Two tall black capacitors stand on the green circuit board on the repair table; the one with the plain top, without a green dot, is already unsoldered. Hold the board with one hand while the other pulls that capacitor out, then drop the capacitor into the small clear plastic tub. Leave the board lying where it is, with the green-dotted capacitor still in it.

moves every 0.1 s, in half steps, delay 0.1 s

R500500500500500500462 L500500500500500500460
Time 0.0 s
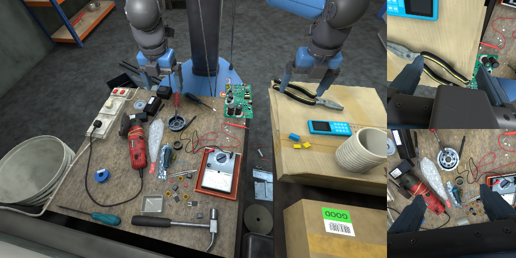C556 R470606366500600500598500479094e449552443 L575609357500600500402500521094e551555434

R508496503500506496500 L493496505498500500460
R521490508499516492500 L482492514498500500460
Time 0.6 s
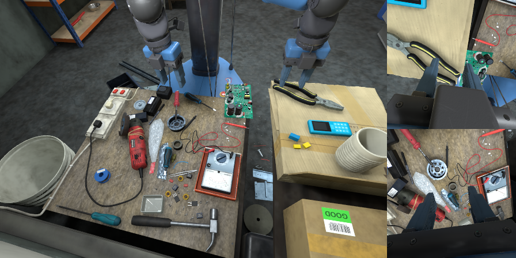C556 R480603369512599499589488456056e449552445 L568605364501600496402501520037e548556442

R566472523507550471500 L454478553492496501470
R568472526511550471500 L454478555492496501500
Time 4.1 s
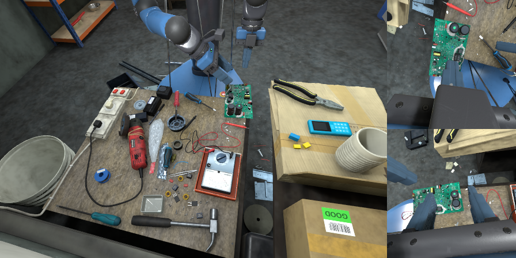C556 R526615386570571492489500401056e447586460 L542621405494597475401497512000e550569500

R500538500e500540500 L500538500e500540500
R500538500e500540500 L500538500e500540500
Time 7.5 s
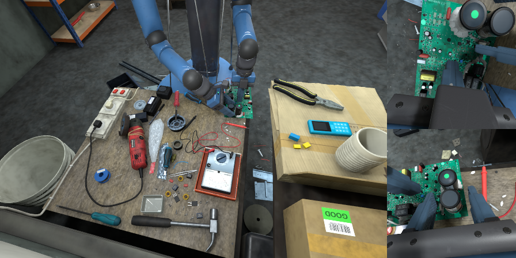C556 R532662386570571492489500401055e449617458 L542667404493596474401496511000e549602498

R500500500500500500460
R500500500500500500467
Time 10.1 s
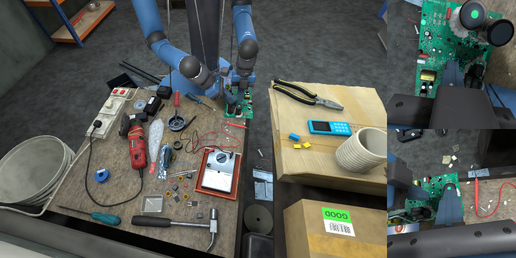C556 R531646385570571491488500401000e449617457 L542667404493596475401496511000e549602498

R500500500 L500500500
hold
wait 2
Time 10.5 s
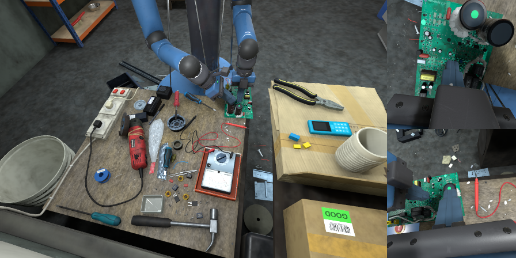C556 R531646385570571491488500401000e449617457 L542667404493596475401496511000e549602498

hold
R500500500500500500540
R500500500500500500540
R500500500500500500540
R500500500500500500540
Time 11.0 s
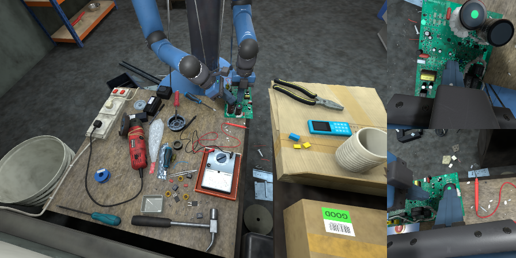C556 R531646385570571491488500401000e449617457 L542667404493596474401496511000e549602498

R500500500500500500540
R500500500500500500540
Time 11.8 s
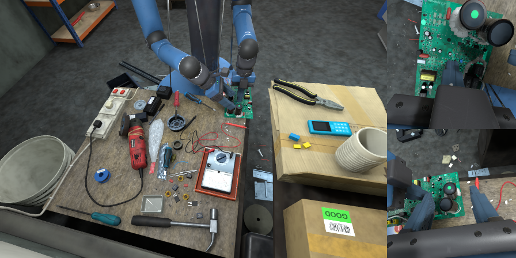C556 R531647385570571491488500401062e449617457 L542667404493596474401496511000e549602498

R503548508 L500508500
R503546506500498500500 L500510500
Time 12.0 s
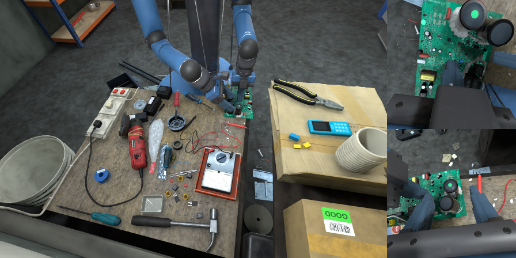C556 R532652386570571491488500401062e448617458 L542667404493596474401496511000e549602498

R504538502
R504528500
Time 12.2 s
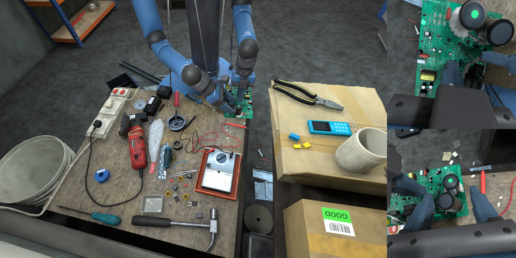C556 R532657387570571492489500401062e448617459 L542667404493596474401496511000e549602498

R502520500
R502512500
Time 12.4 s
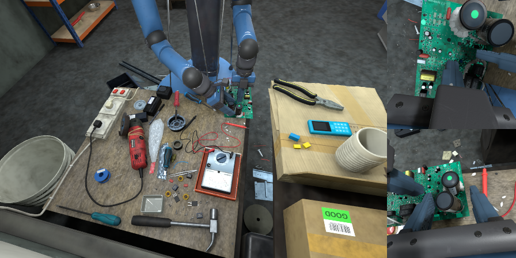C556 R533660387570571492489500401062e448617459 L542667404493596474401496511000e549602498

hold
R500502500
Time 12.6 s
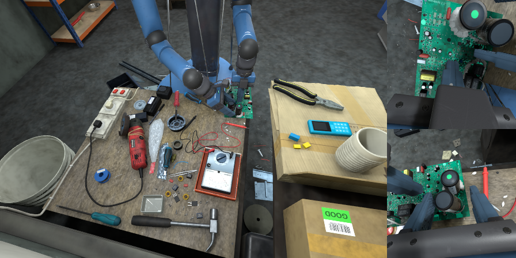C556 R533661387570570492489500401062e448617459 L542667404493596474401496511000e549602498

hold
R500500500500500500460
R500500500500500500460
R500500500500500500460
hold
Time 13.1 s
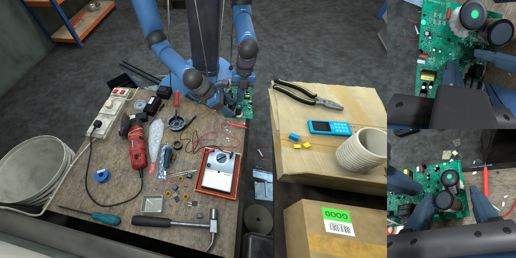C556 R533661387570570492489500401062e448617459 L542667404493596474401496511000e549602498

hold
R500500498500500500460
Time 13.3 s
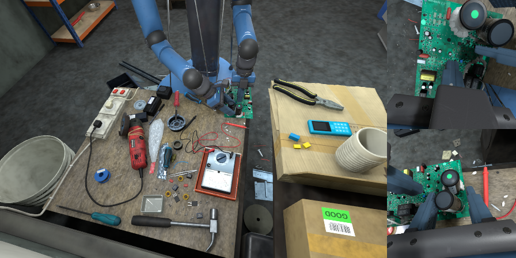C556 R533661387571570492489500401044e448617459 L542667404493596474401496511000e549602498

R500502498500500502463
hold
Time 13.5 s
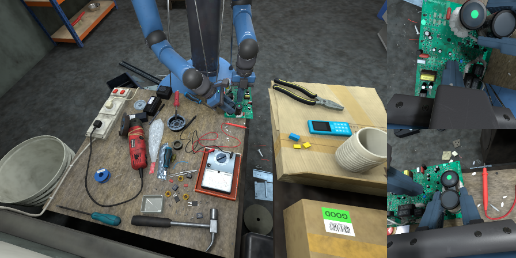C556 R533661387571570492489499401029e448617459 L542667404493596474401496511000e549602498

hold
R500502502502500500500
R500500502
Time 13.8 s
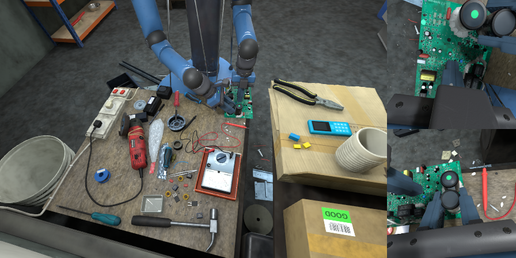C556 R533661387570571492489499401029e448617459 L542667404493596474401496511000e549602498

R500492502
R500486500
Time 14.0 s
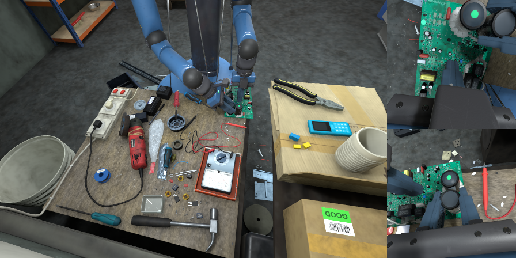C556 R533660387570571492489500401029e448617459 L542667404493596474401496511000e549602498

R500474498
R502460498
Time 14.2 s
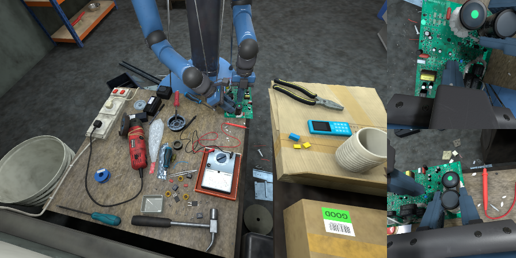C556 R533659387570571492489500401029e448617459 L542667404493596474401496511000e549602498

R502454500
R500456500
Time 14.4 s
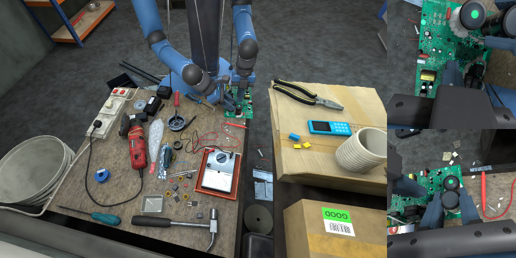C556 R533655387570571492489500401029e448617459 L542667404493596474401496511000e549602498

R500470500
R500488498
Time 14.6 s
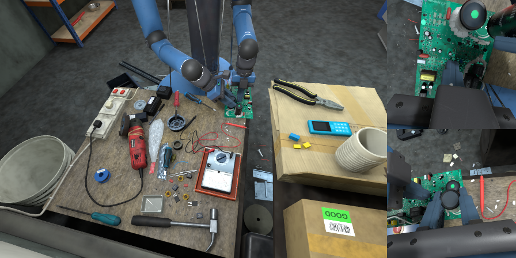C556 R533650387570571492489500401029e449617458 L542667404493596474401496511000e549602498

hold
R500500500
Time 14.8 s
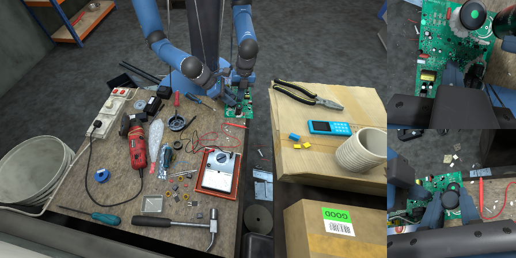C556 R533648387570571492489500401029e449617458 L542667404493596474401496511000e549602498

hold
R496490496 L500502500
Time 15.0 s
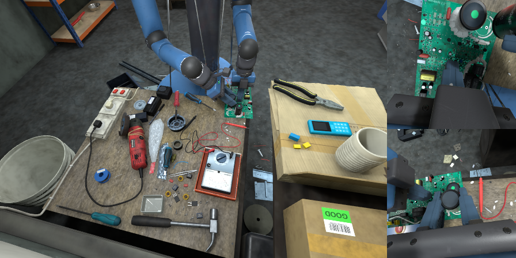C556 R533648387570571492489500401029e449617458 L542667404493596474401496511000e549602498

R489474487 L500492500
R475458471500506500500 L500476496498500500500
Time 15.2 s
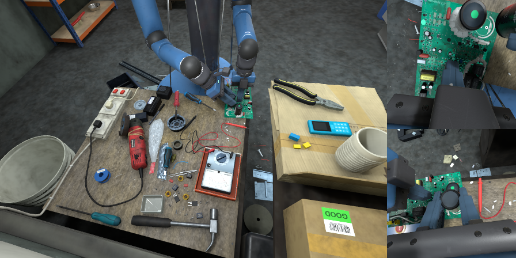C556 R532647386570571492489500401029e449617458 L542667404493597475401496511000e549602498

R461452455500516500500 L499460492494500501500
R448458442500524500500 L498452484490500501500
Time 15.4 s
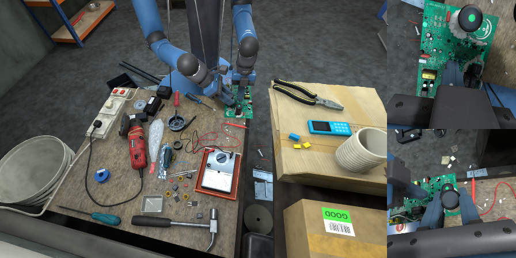C556 R529641382570571490485500401029e449617457 L542663403493596473401496511000e549602498

R437468431500526500500 L497448475486500500500
R430478426500526500500 L495448469484500502500
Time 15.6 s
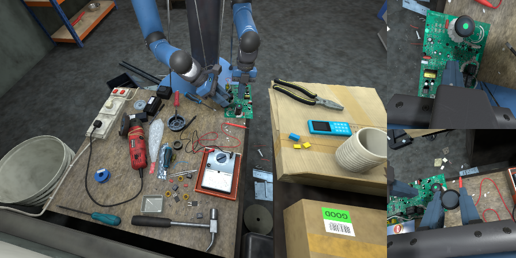C556 R522637375569571483476500403029e449617455 L542658401493595469401496511000e549601499

R428488422500526500500 L494450465484500502500
R428496422500528502500 L492452459484498502500
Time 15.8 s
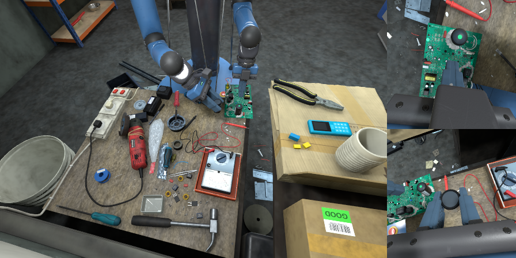C556 R514635367567570476466501406029e448616453 L541652397492593463401496511000e549601499

R426500422500528502500 L493456453486498502500
R426500422498528500500 L493462451486500500500
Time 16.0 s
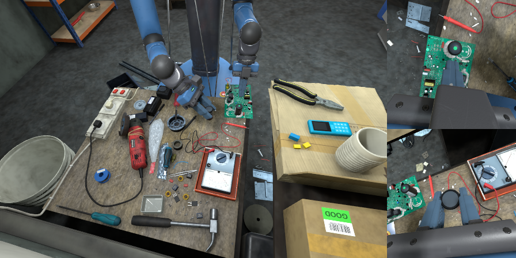C556 R506635358564571470457501410029e447616450 L540647393492590458401496511000e550602498

R426500422498528500500 L492464449484500500500
R426500422500526502500 L491468451484500502500
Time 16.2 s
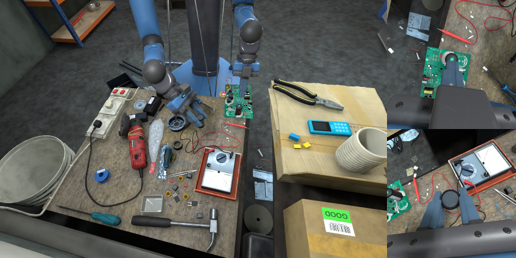C556 R498635349560570463447500415029e447615447 L540643387491588453401496511000e550604494

R426500422500526502500 L493474455486500502500
R426500422500528500500 L496482463490500501500
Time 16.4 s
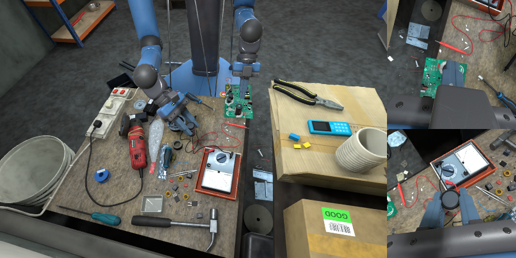C556 R489635340556571457439500421029e446614443 L539639382491585448401496511000e551606491

R426500423500528500500 L497488474492500499500
R426500423500528500500 L498492486
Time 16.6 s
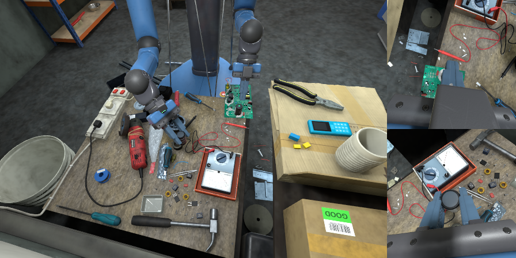C556 R481635332552571452431501428029e445613439 L538637378491583445401496511000e551608488

R426498423498528502500
R424498423498528502500
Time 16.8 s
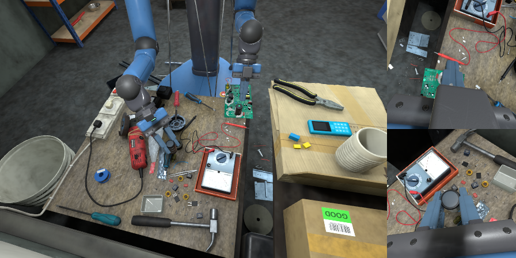C556 R473635323546571447424501435029e443611434 L538637377491582444401497511000e551608487

R426500423500526500500 L500500500
R429500430500526500500
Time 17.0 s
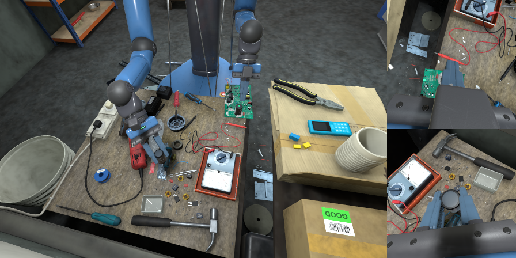C556 R464635315540571442418500443029e442609429 L538637377491582444401497511000e551608487

R437498437500524502500
R451498450500518502500
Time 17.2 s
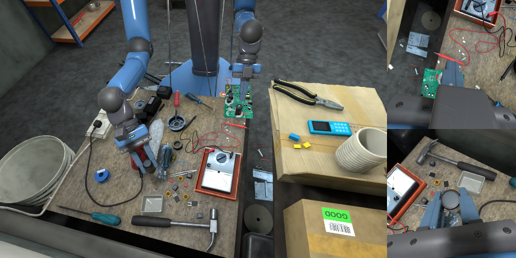C556 R456635307535571438413501451029e440606423 L538637377491582444401497511000e551608487

R465498466500512500500
R482500480500508500500
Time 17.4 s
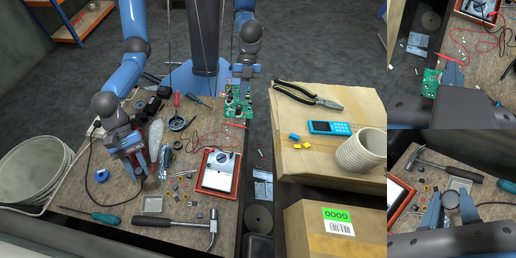C556 R451635302531571437410500457029e439603419 L538637377491582444401497511000e551608487

hold
R500500500
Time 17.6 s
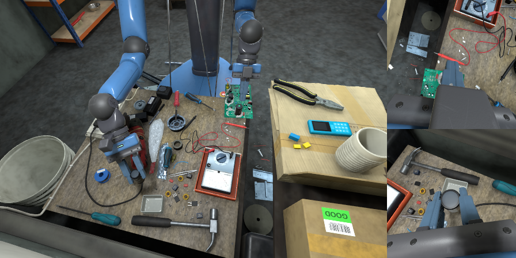C556 R450635300529571436409500459029e438602417 L538637377491582444401497511000e551608487

hold
hold
R500504500e500506502 L500506500e498506502
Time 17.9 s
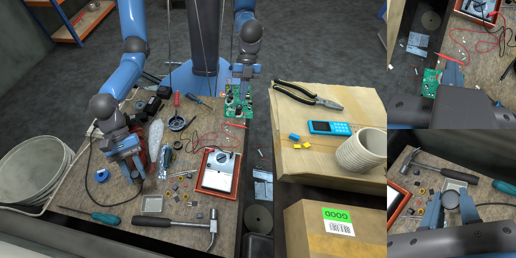C556 R450635300529571436409500459029e438602417 L538637377491582444401497511000e551608487

R500518500e500520500 L500520500e498520502
R500532500e500536500 L500532500e500534502
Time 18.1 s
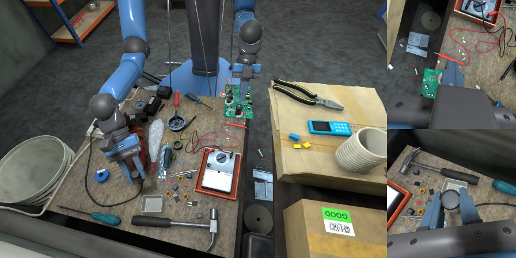C556 R450635300529571436409500459029e438602417 L538637377491582444401497511000e551609487

R500538500e500542502 L500536500e500540500
R500532500e500536502 L500532500e500534500
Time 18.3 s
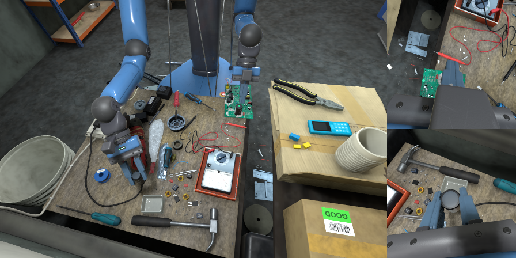C556 R450639300529571436409500459029e438606417 L538641377491582444401497511000e551612487

R500518500e500520500 L500518500e500520500
hold
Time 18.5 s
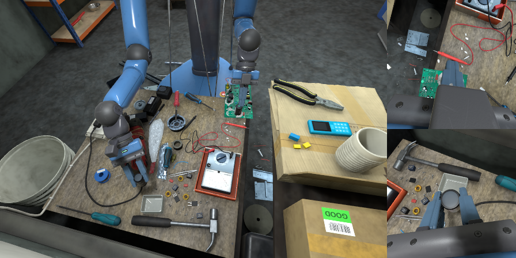C556 R450643300529571436409500459029e438610417 L538645377491582444401497511000e551616487

hold
hold
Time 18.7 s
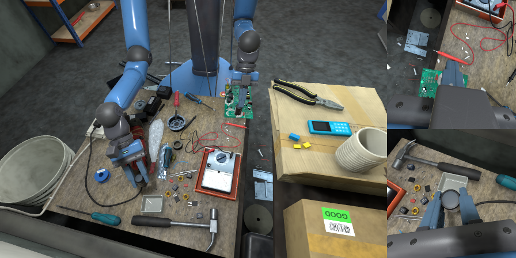C556 R450644300529571436409500459029e438611417 L538646377491582444401497511000e551617487

hold
R505502487
